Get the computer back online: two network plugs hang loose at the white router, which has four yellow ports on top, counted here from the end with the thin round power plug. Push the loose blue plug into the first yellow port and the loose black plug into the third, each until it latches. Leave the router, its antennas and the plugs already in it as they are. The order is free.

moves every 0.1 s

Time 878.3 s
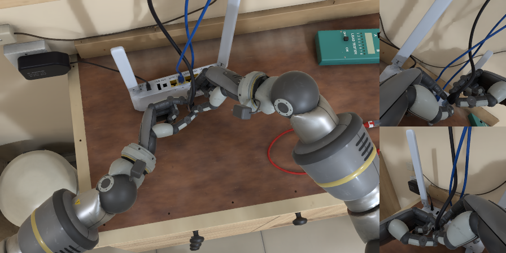C573 R501696321443577472456500590002t513529604i513549605m505538552r492536547l481535543e581690254 L498701320592508538538499407004t513473605i513448605m505464562r492466555l482468550e405711237

Lt500495500i501505500
Lt500495500i501505500
Lt500495498i500505498
Lt501485494i502515494m500500498r500500498l501499498
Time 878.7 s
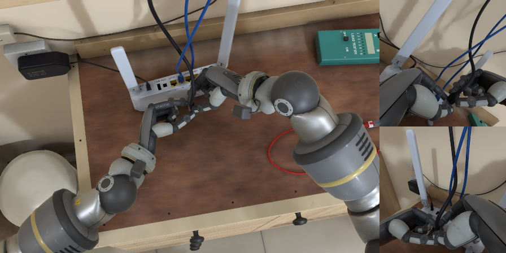C573 R501696321443577472456500590002t513529604i513549605m505538552r492536547l481535543e581690254 L498701320592508538538499407001t513471605i513451605m505464562r492466555l482468550e405711236

Lt503475488i505524488m500500497
Lt504472486i506526486r500500498l501500498
Lt504472486i506527485m500500497r500500498l501500498
Lr500500498
Lm500500497r500500498l500500498
Lr500500498l500500498
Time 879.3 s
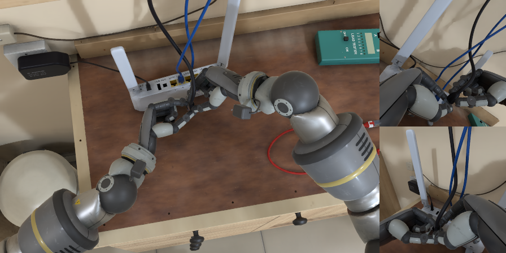C573 R501696321443577472456500590002t513529604i513550605m505538552r492536547l481535543e581690254 L498701320592508538538499407000t513469604i513451605m505463557r492466551l482467546e405711237

hold
Lm500500497r500500498l500500498
hold
Lr500499498l500499498
hold
Rt500510497i502490497 Lm500499499
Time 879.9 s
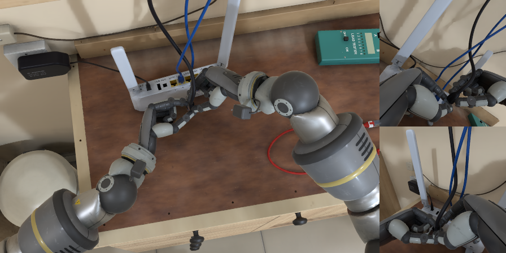C573 R501696321443577472456500590002t513529604i513550605m505538552r492536547l481535543e581690254 L498701320592508538538499407000t513469604i513451605m506463554r492465548l482466543e405711237

Rt500504499i501497499
Rt500499500i500501500 Lm500499499r499499499l500499499
hold
Rt500499500
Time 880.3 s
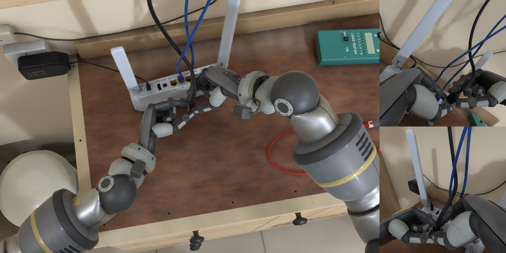C573 R501696321443577472456500590005t513528604i513552605m505538552r492536547l481535543e581690254 L498701320592508538538499407000t513469604i513451605m506462553r491464547l482465543e405711236

Rt500499500i500500499
Rt500497500i500502500
Rt500493500i500507500m500499502r500500501l500499502
Rt500493500i500508500m500499506r500499503
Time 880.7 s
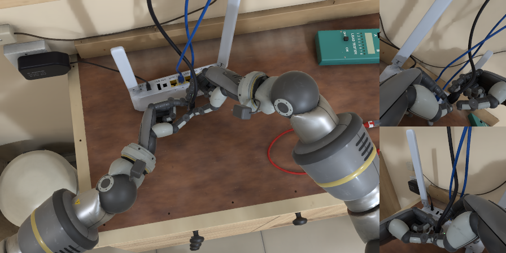C573 R501696321443577472456500590011t513523605i513556605m505537553r492536548l481534544e581690254 L498701320592508538538499407000t513469604i513451605m506462553r491464547l482465542e404711237

Ri500504500m500500506r500497504l501499505
Rm500500505r500499505l500500503
Rm500500505l500500502
R500500500499501500500m500499503r500501503l500500501
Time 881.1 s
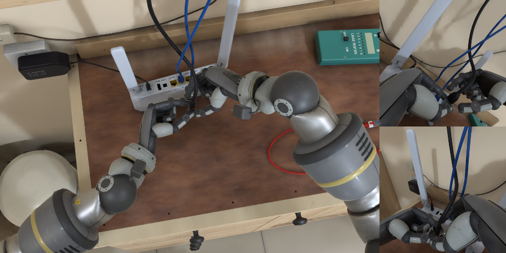C573 R501696321443577472456500590015t513520604i513559605m505537561r492534553l481534547e581690254 L498701320592508538538499407000t513469604i513451605m506462553r491464547l482465542e404711237

R499500500499506497500m500500502r500500503l501499503
R499499499499512494500m500500501
R499499498498516492500
R500499498498517492500
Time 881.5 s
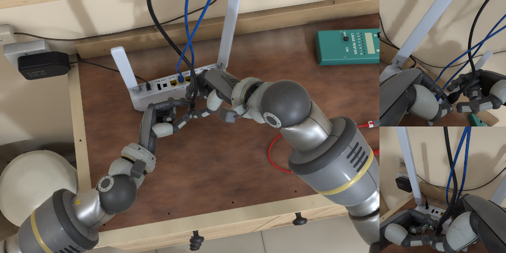C573 R501696321445581480473506596015t513520604i513559605m505536562r492534555l482533550e583688254 L498701320592508538538499407000t513469604i513451605m506462553r491464547l482465542e404711237

R500499499498516493500
R499500499498516493500
R498500498498516492500
R499499498498516492500
